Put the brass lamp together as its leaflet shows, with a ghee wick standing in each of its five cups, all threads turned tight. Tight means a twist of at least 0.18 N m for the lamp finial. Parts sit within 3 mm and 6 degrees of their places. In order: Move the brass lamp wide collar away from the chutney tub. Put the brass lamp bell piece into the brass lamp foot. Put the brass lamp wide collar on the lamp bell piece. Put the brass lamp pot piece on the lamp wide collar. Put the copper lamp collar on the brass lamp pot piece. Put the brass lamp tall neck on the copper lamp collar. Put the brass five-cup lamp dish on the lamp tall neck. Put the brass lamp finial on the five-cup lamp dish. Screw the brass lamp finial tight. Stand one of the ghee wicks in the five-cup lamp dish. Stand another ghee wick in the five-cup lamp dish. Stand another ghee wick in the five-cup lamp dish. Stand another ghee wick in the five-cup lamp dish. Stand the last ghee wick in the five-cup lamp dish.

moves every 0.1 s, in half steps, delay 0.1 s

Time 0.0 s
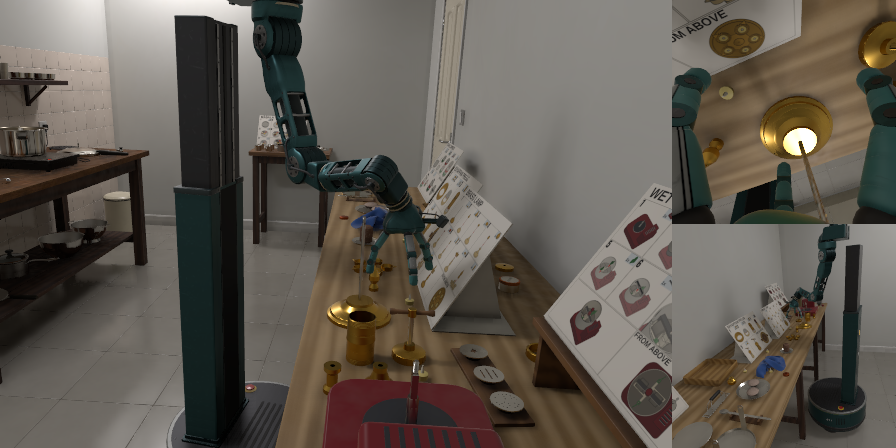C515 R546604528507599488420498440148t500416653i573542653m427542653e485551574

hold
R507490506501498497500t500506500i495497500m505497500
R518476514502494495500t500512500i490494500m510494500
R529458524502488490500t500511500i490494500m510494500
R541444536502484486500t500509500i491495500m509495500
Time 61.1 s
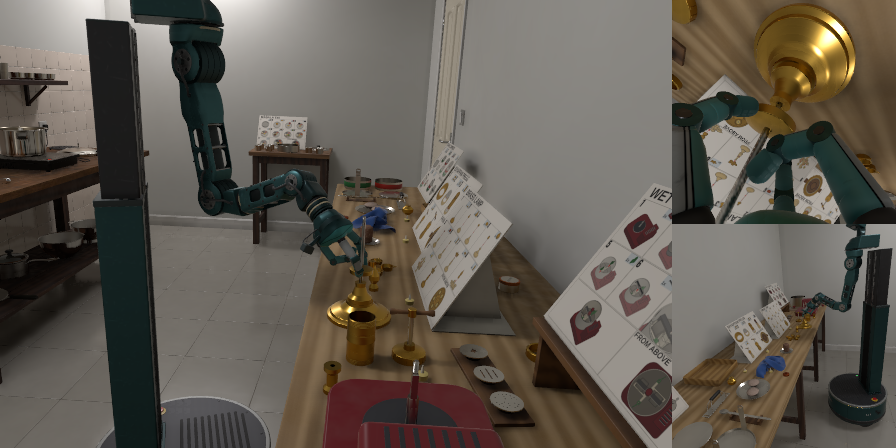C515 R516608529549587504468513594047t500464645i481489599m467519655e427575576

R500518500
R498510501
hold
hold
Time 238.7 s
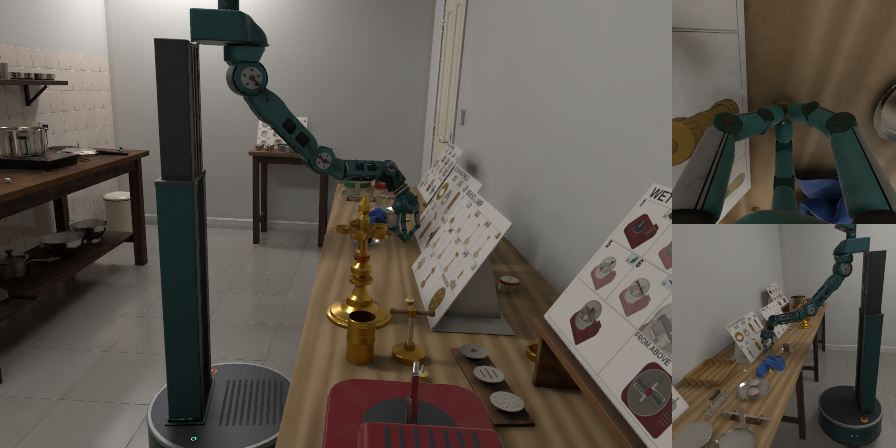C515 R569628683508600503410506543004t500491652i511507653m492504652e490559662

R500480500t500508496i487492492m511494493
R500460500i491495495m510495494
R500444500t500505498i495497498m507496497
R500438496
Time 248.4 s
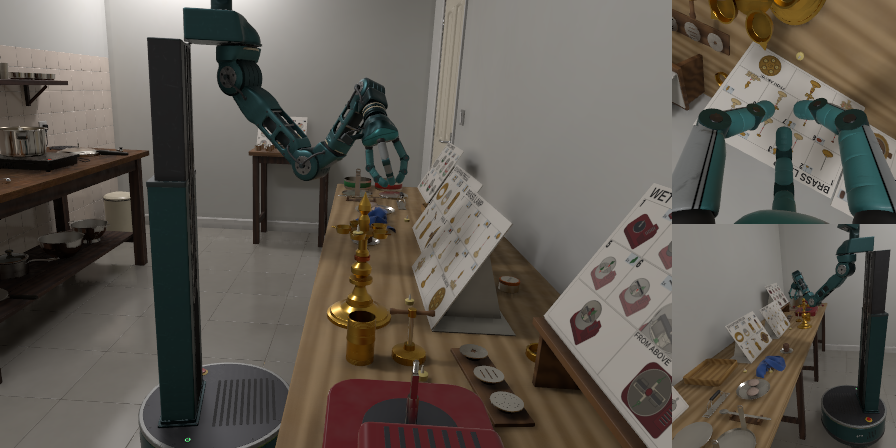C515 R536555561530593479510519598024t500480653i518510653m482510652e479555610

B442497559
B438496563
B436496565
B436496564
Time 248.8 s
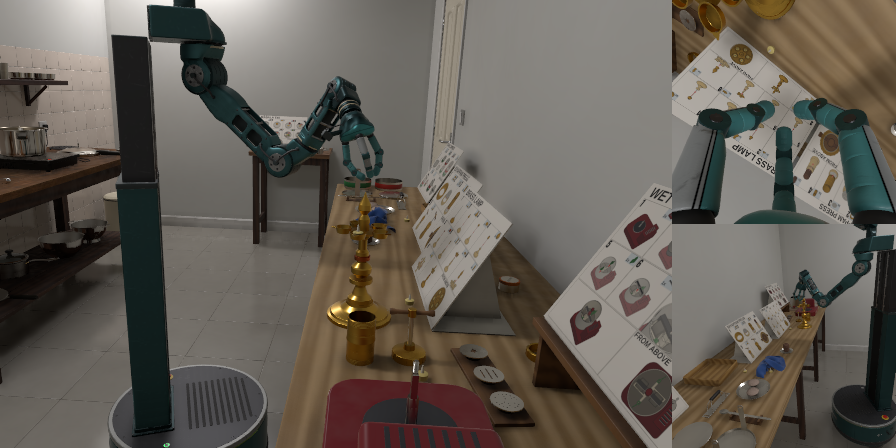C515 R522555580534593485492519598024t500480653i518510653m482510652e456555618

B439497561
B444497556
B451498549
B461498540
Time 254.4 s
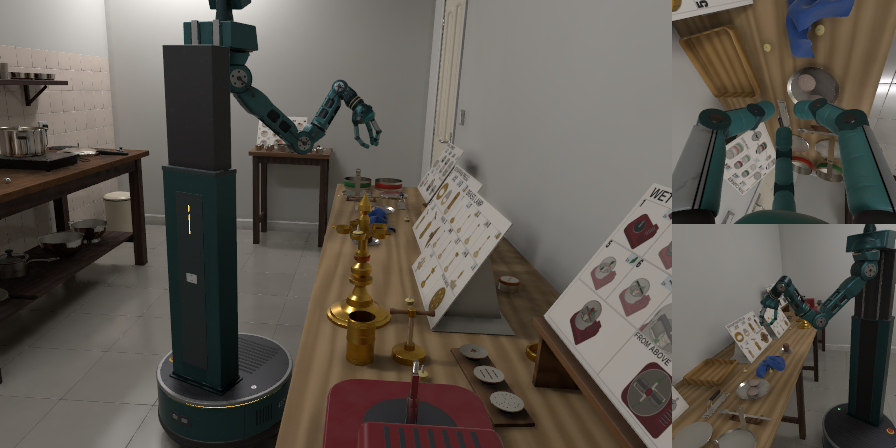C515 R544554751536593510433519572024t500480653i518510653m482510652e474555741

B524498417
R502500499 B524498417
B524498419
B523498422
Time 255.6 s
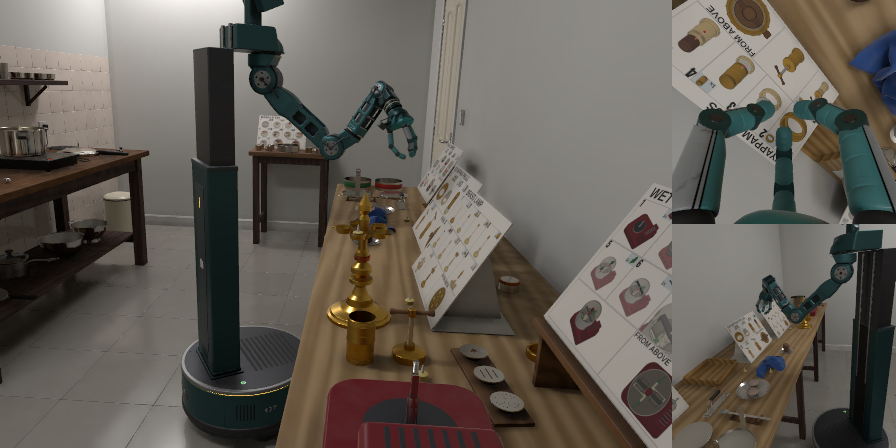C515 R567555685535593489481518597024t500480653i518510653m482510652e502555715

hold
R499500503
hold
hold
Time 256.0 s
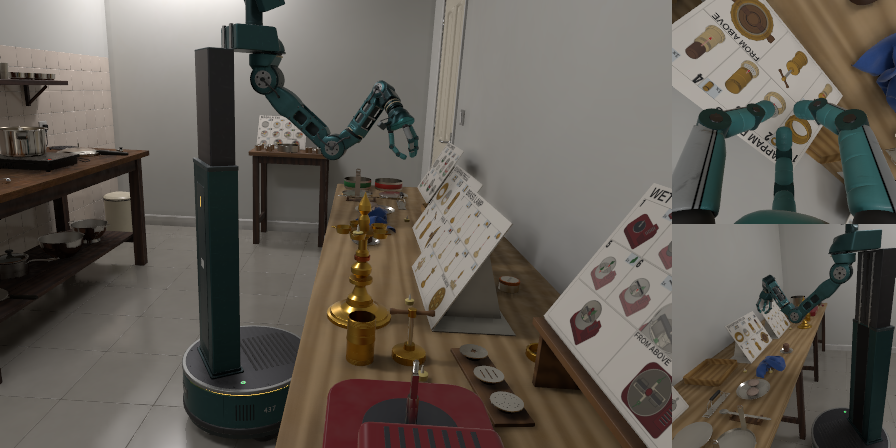C515 R567555684535593489482519597024t500480653i518510653m482510652e502555715

hold
R511510515499494503500 B500500500
R524520531498486505500
R534532548496478506500
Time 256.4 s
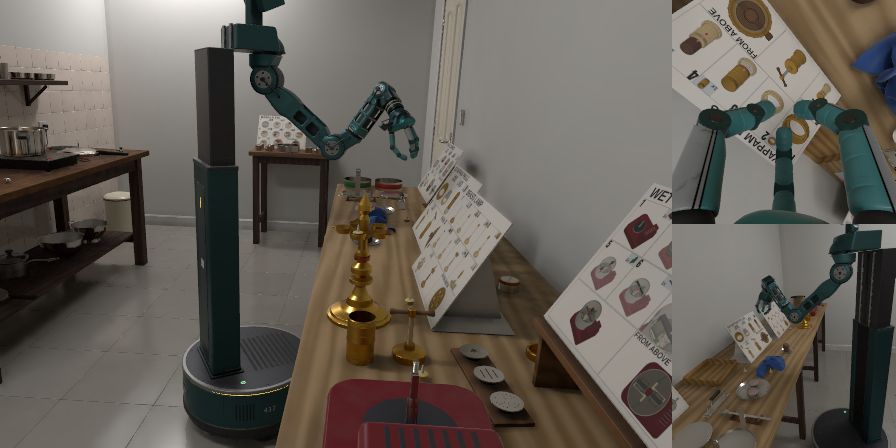C515 R570557687534593490477519595024t500480653i518510653m482510652e502555717

R539542559495472509500
R540548570495468509500
R540550574496466506500
R536552576496466506500
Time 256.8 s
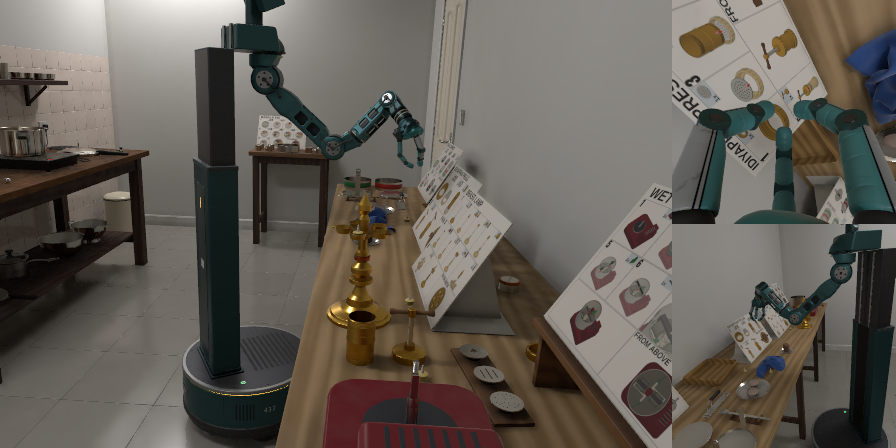C515 R579567702530595494454520587024t500480653i518510653m482510652e501556723

R533554579496466506500
R531552583497466504500
R526552583497466504500
R520552584498466505500
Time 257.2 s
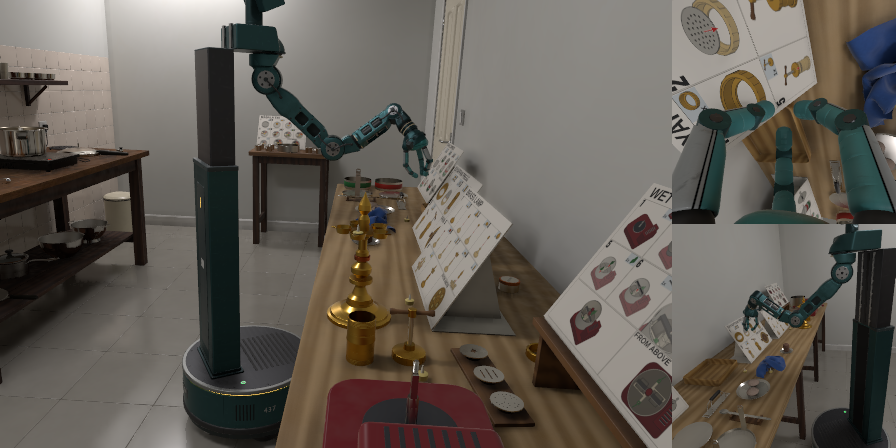C515 R585579720526597499433519571024t500480653i518510653m482510652e500557730

R514554584499466507500
R506554583497466508500
R499554582497466508500
R494556580497466508500
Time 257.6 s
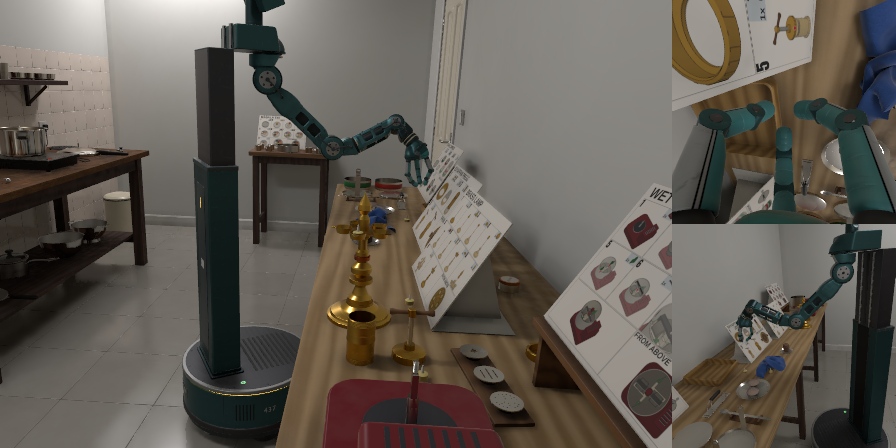C515 R587591739519598502415515551024t500480653i518510653m482510652e499558736

R488558577498468510500
R483556570499470512500
R481550562501472511500
R483538548500478509500
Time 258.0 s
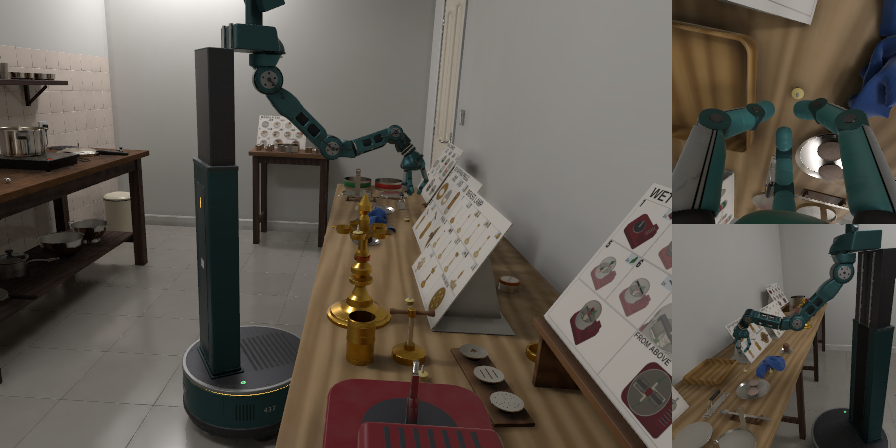C515 R583603754510599505405508530024t500480653i518510653m482510652e498558741

R486528531501486506500
R492514515
hold
hold
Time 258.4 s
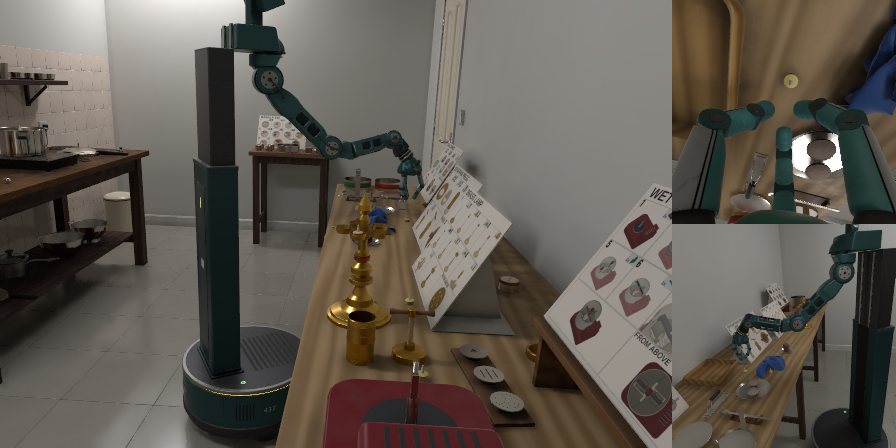C515 R581607759507600505403506524024t500480653i518510653m482510652e497558742

R500498500500500500500
R500504500
R499522498
R497542495
R497560493
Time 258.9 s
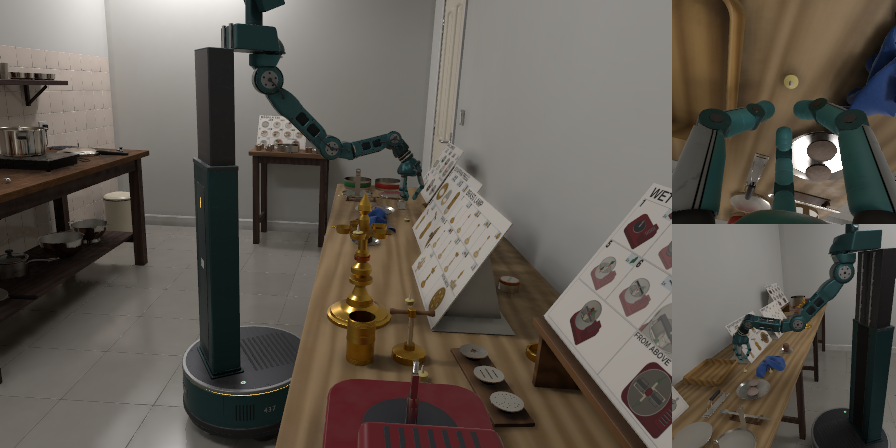C515 R581610758507600505403505524024t500480653i518510653m482510652e496559742

R497570493500498500500
R497562495
R499544498
R500532500
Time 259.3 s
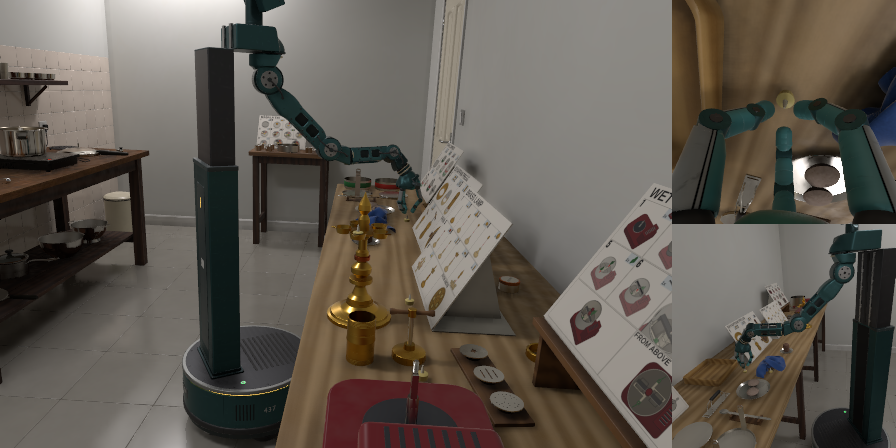C515 R581624757506600505403505523024t500480653i518510653m482510652e496559741

R500524500
R500514500
hold
hold
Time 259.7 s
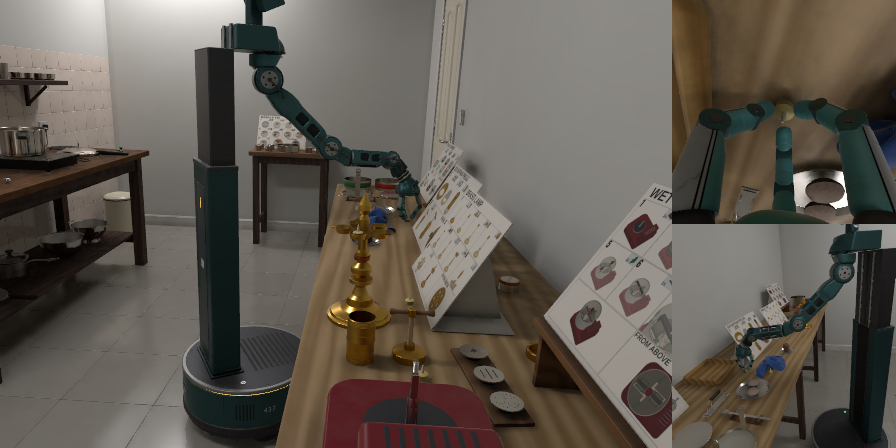C515 R581628757507600505403505523024t500480653i518510653m482510652e497559741

hold
Rt500506500i496497500m504498500
hold
Rt500506500i495497500m504498500
Rt500506500i495497500m504498500
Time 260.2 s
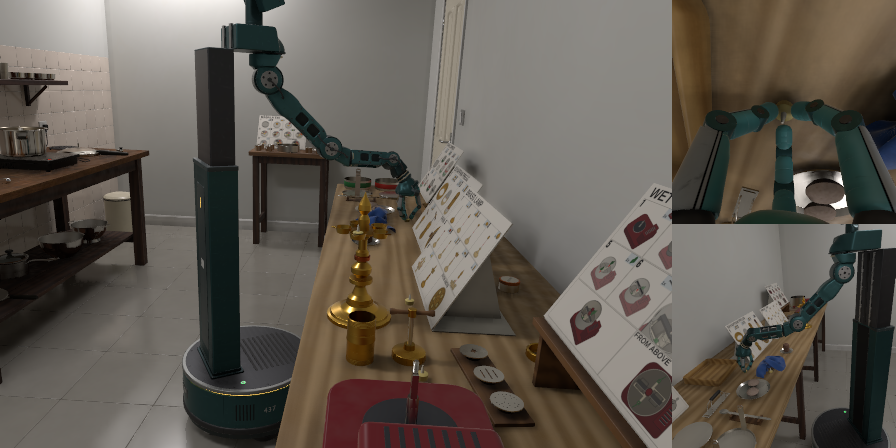C515 R581628757507600505403505523015t500486653i514508653m486508652e497559741

Rt500506500i495497500m504498500
Rt500506500i495497500m504498500
Rt500506500i495497500m504497500
Rt500502499i498499499m501500499
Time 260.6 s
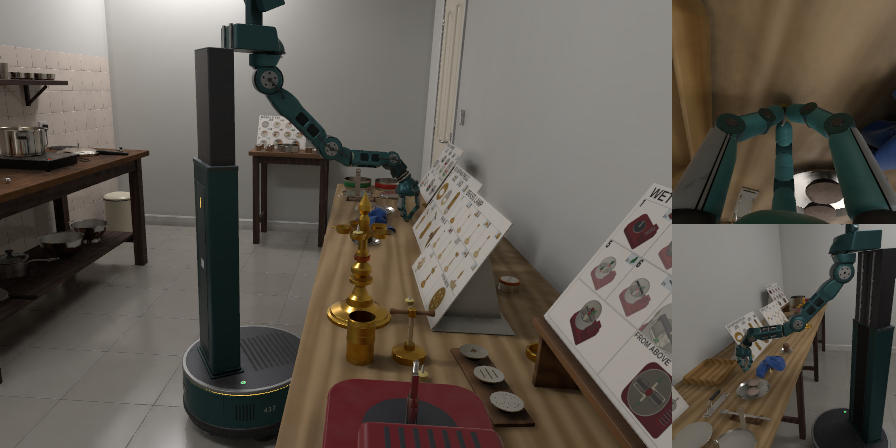C515 R581628757507600505403505523005t500491654i510506654m489507653e497559741

Rt500504497i494497496m505497497
Rt500507495i490494493m509495494
Ri493496495m508495495
Rt500506497i495497497
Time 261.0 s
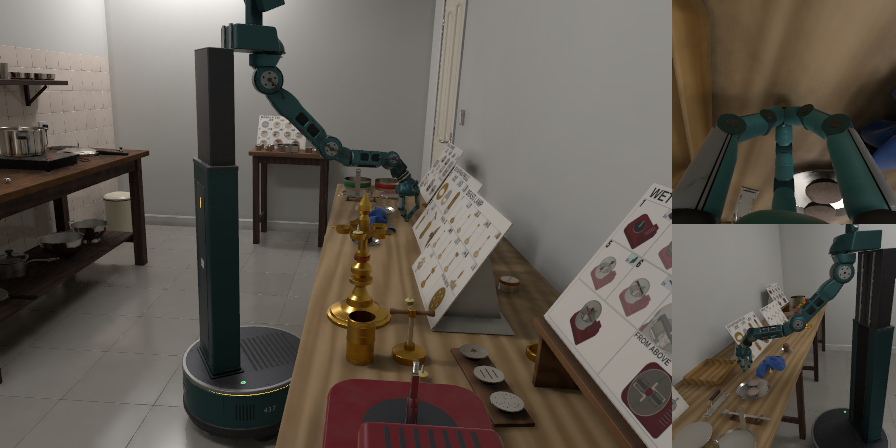C515 R581628757507600505403505523001t500493652i506503651m490506652e497559741

Ri496498498
hold
hold
R500496500
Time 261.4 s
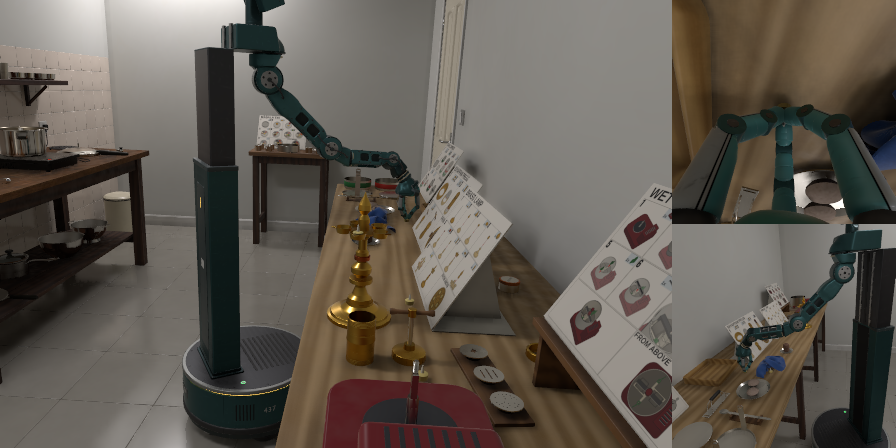C515 R581628757507600505403505523001t500493652i506504651m490506652e497559741

R500482500e500482500
R500466500e501464502
R501452502e498458501
R498450501e498462501
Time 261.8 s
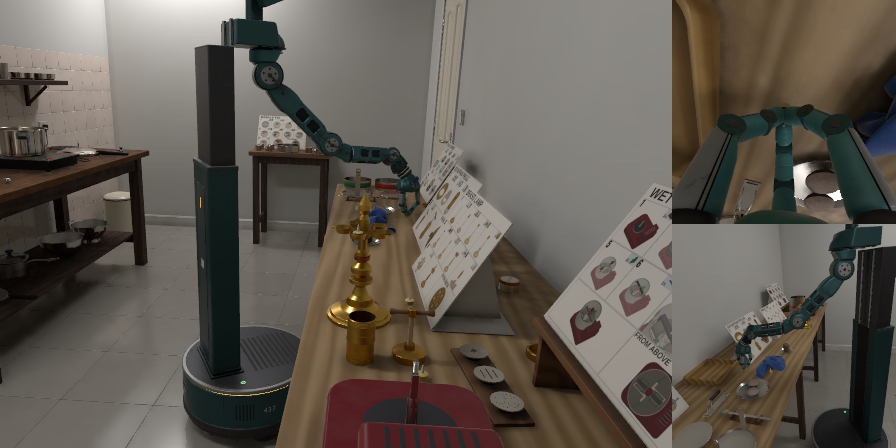C515 R581621757507600505403505523001t500493652i506504651m490506652e497553741

R500452500e498462501
R500464500e500460500
R500480500e503460501
hold
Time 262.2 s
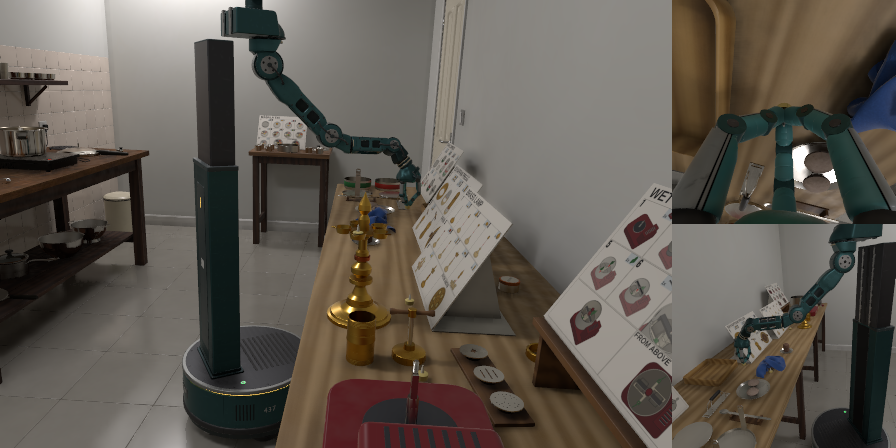C515 R581613757507600505403505523001t500493652i506504651m490506652e497546741

hold
hold
hold
hold
R502486490501508497500
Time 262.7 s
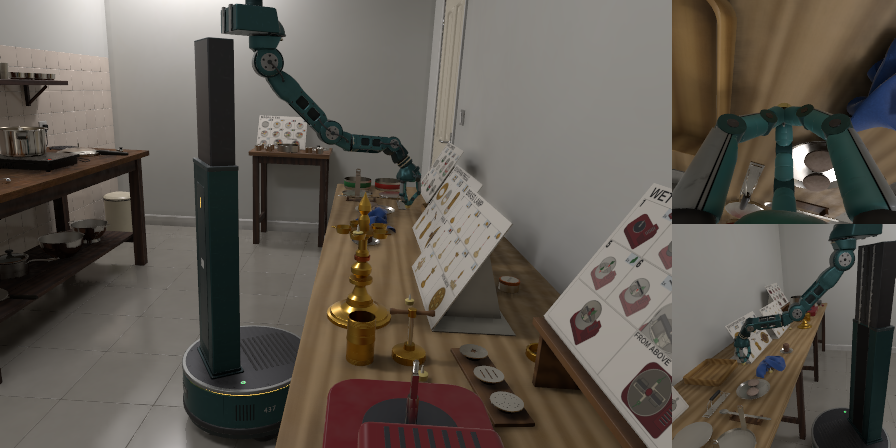C515 R581613757507600505403505523001t500493652i506504651m490506652e497544741

R504472480502516495500
R503456470502522490500
R501444460501526488500
R493436452503530488500i495498497m508494495
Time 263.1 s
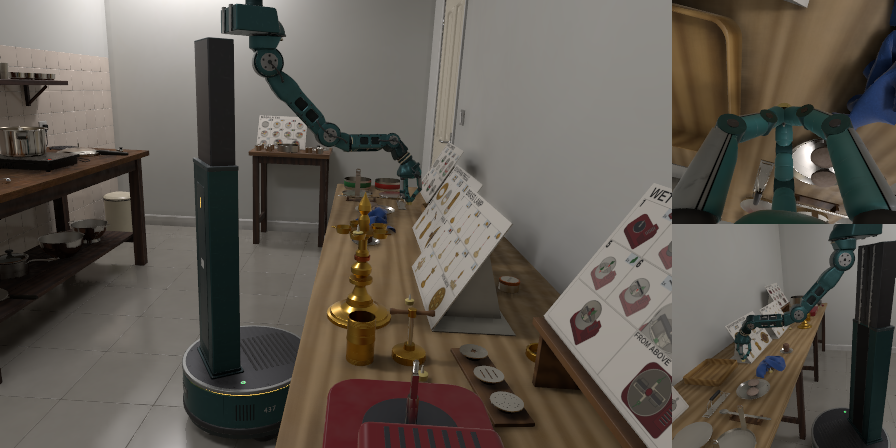C515 R581606752513599505407510535001t500493652i506504651m490506652e493548739

R483434450505534487500t499507497i494497497m509494495
R470438450504534489500t499507496i493497496m510493494
R461442450504534489500t499508496i492497496m510493494
R453446447505534491500t499508496i492497496m510493494
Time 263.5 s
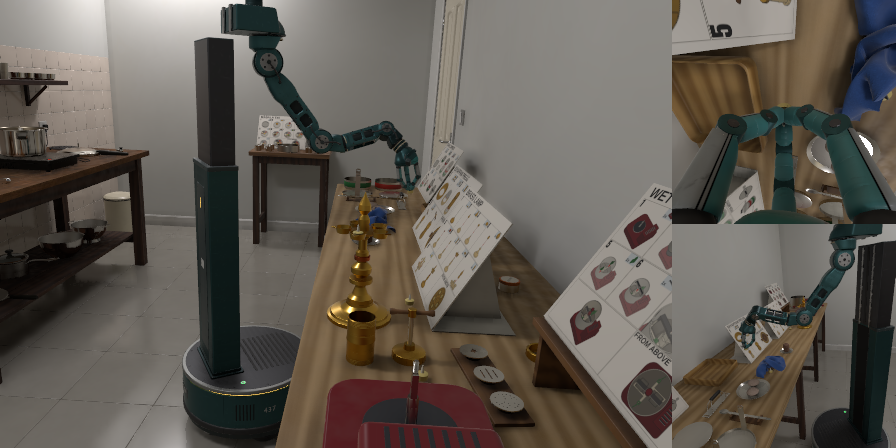C515 R577592741524597504420517557000t500493652i506503651m490506652e485554735

R447446445505534491500t499507496i492497496m510492494
R443446445506536493500t499507496i492497496m510492494
R441446446506534493500t499507496i492497496m510492494
R443448450506532493500t499507496i493497496m510492494
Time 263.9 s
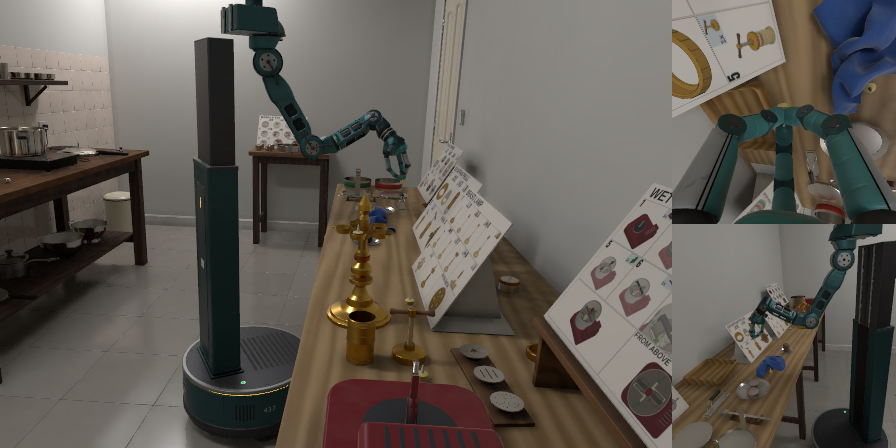C515 R565580729532595501439520577000t500493652i506503651m490506652e477559732

R445452455506530493500t499507496i493497496m510492494
R458464467505522496500t499507496i493497496m510492494
R471476476504514498500t499507496i493497496m510492494
R487488486502508499500t499507496i493497496m510492494
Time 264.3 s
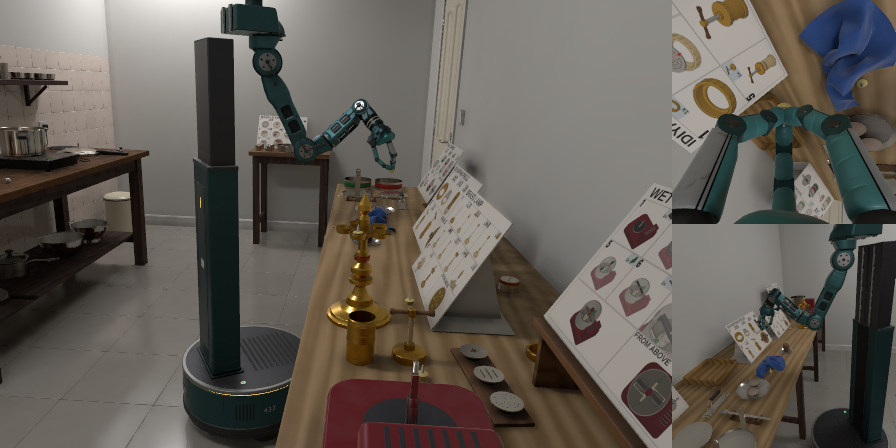C515 R555570721537593498456519588000t500493652i506503651m490506652e474561730

Rt499505497i496499498m508494495
Ri496499498m508494495
Ri496499498m508494495
Ri496499498m508494495
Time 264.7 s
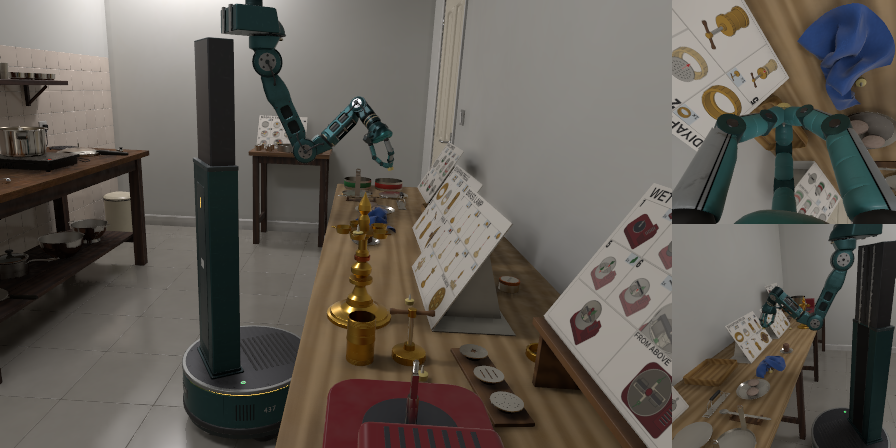C515 R554569720537593498459519589001t500493652i506504651m490506652e474561730

Ri496499498m508494495 B498500505
Rt499505498i496499498m508494495 B494500513
Rt499505498i496499498m508494495 B489500523
R496498502i496499498m508493495 B484500532
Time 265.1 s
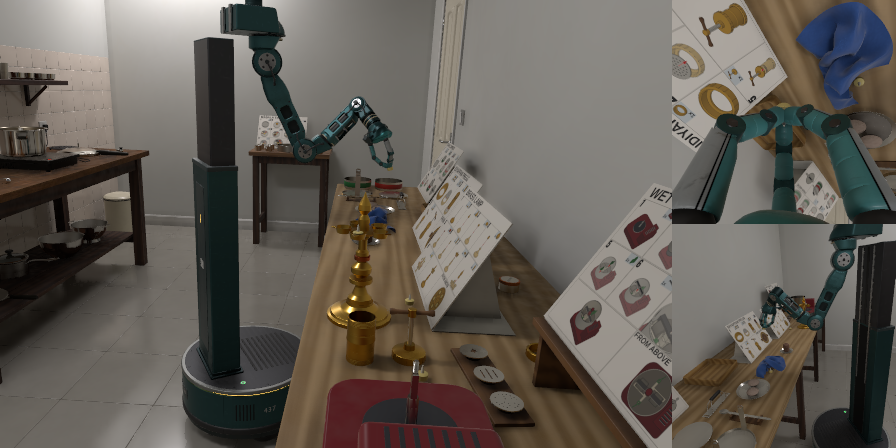C515 R553570722537593499456518588001t500493652i506504651m490506652e471561731

Rt499505497i496499498m508493495 B480499541
Rt499505497i496499498m508493495 B476499549
Rt499505497i496499498m508493495 B472499555
Rt499505497i496499498m508493495 B469498561
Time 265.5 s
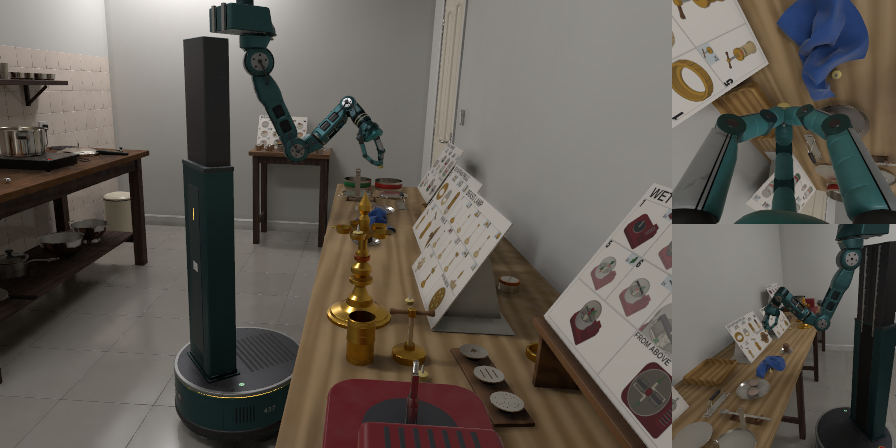C515 R542569735537593504445519581001t500493652i506504651m490506652e460561733

R500498500t499505497i496499498m508493495 B467498568
R498498501i496499498m508493495 B465498571
Rt499505498i496499498m508493495 B463497575
Rt499505498i496499498m508493495 B461497579
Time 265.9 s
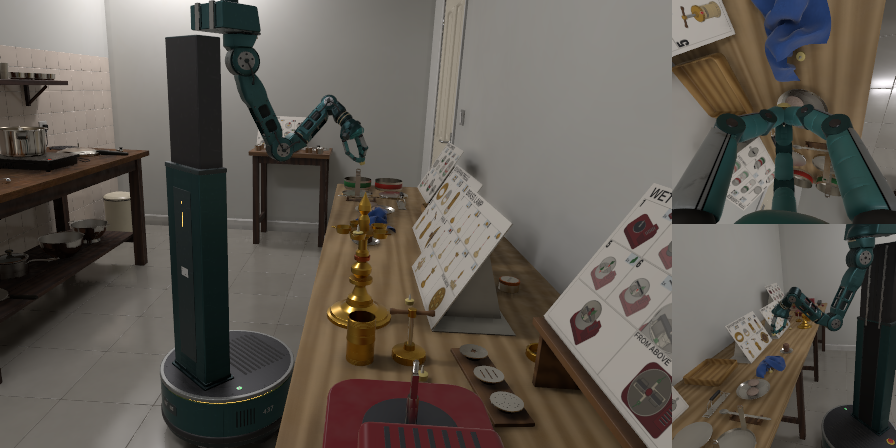C515 R523569752535593511429519568001t500493652i506504651m490506652e443561733

Rt499505498i496499498m508493495 B460497579
Rt499505497i496499498m508493495 B460497579
Rt499505497i496499498m508493495 B461497579
R502500499500498500500t499505497i496499498m508493495 B462497578
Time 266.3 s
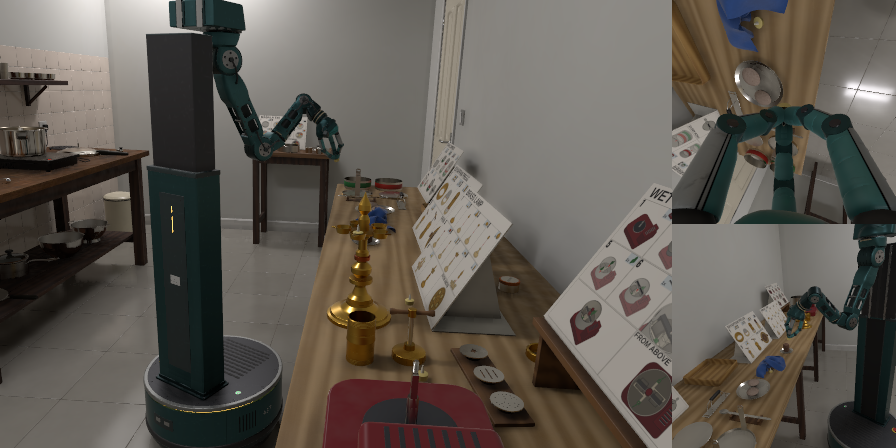C515 R500569765532593519416519551001t500493652i506504651m490506652e428561729

Ri496499498m508493495 B463497574
R503502501500500500500t499505498i496499498m508493495 B465497570
Rt499505498i496499498m508493495 B468497565
Rt499505498i496499498m508493495 B471498559
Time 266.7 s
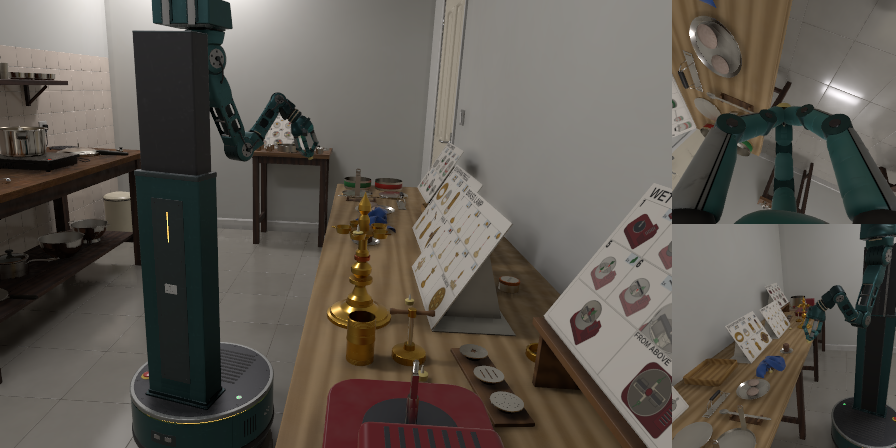C515 R470569773526593526406519528001t500493652i506504651m490506652e408561719

Rt499506497i496499498m508493495 B473498551
R503500501t499505497i496499498m508493495 B477498545
R502500499t499505497i496499498m508493495 B481499537
Rt499505497i496499498m508493495 B486499529
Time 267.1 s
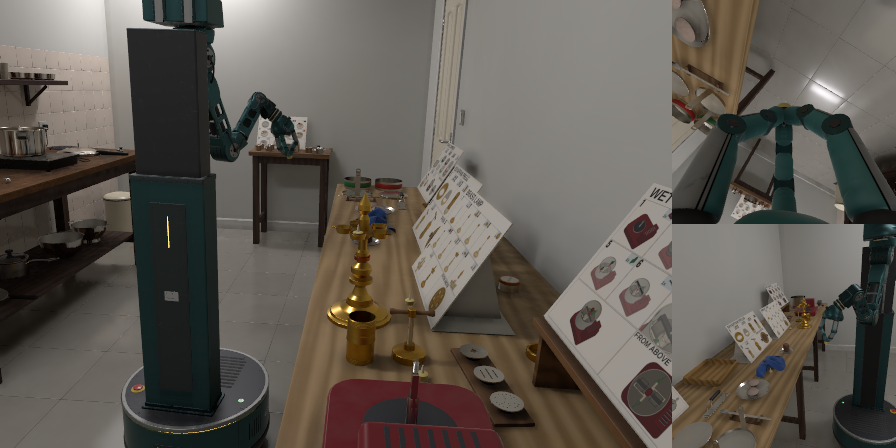C515 R451569774522593530403519513001t500493652i506504651m490506652e399561712

Rt499505497i496499498m508493495 B490499521
Ri496499498m508493495 B495499512
R504502503t499505498i496499498m508493495
Rt499505498i496499498m508493495
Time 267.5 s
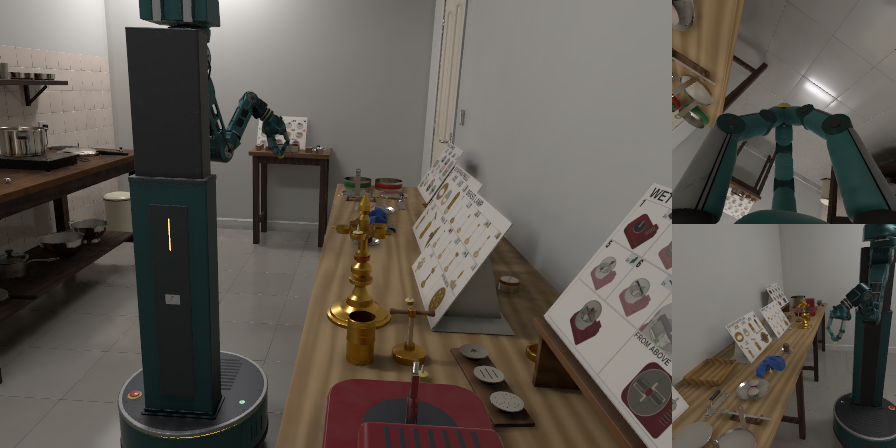C515 R445569773520593531402519508001t500493652i506504651m490506652e397561709

Rt499505498i496499498m508493495
Rt499506497i496499498m508492495
Rt499506497i496499498m507492495
R499498498t499505497i496499498m507492495
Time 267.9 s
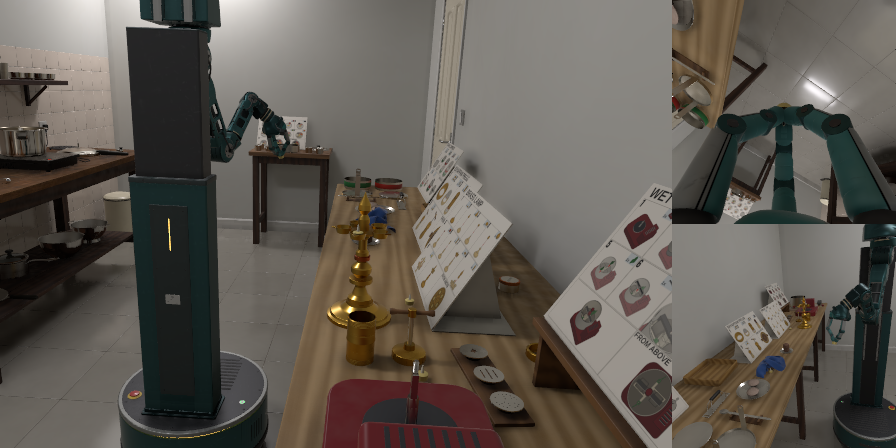C515 R446569774520593531402519508001t500493652i506504651m490506652e397561710

Rt499505497i496499498m507492495
Rt499505497i496499498m507492495
Rt499505497i496499498m507492495
Rt499505498i496499498m507492495
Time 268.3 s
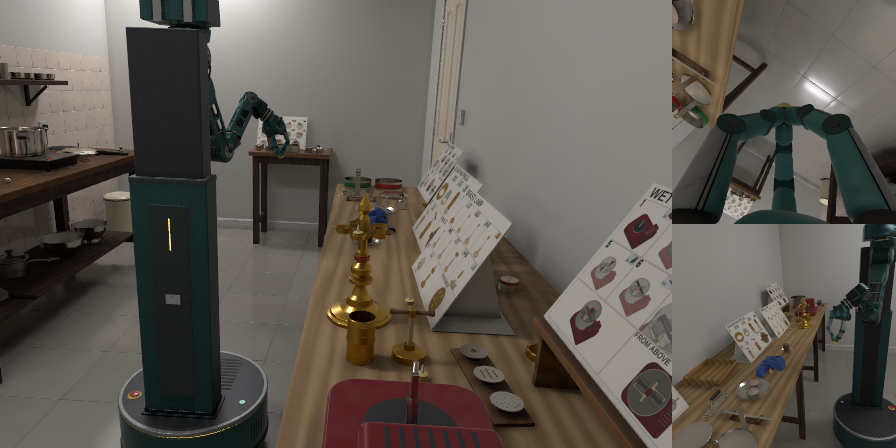C515 R446569774520593531402519508001t500493652i506504651m490506652e397561710

Rt499505498i496499498m507492495 B498500498
Rt499505498i496499498m507492495 B492500492
Rt499506497i496499498m507492495 B483500482
Rt499506497i496499498m507492495 B474501470
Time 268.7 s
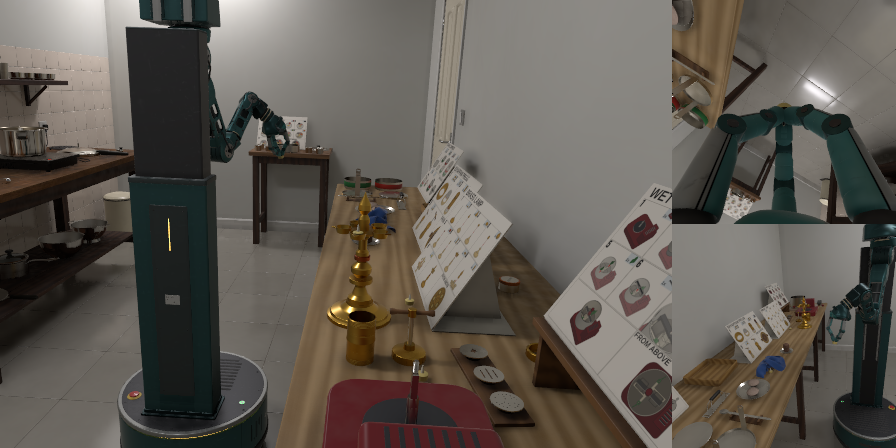C515 R446570772520593531402519508001t500493652i506504651m490506652e397561706

R502496490t499506497i496499498m507492495 B465502457
Rt499505497i496499498m507492495 B456503449
Rt499505497i496499498m507492495 B449503444
Rt499505497i496499498m507492495 B443504439
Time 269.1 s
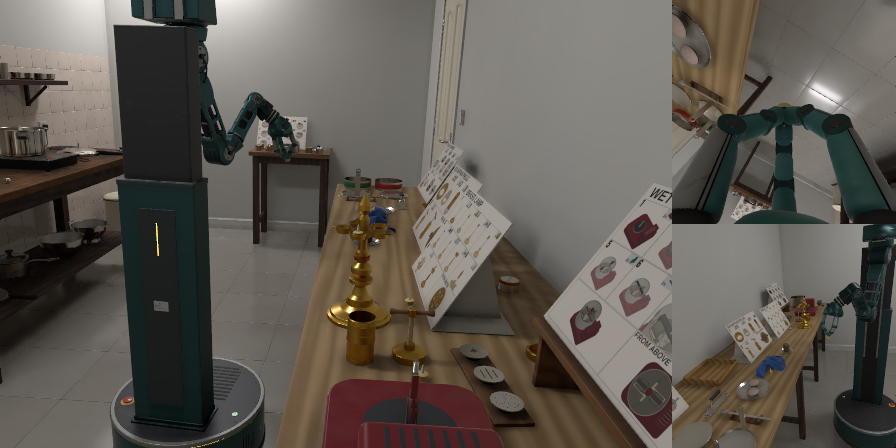C515 R458569746524593528404519520001t500493652i506504651m490506652e402561685

R499498498t499505497i496499498m507492495 B439505433
Ri496499498m507492495 B435506430
Rt499505498i496499498m507492495 B433506431
Rt499505498i496499498m507492495 B431506432
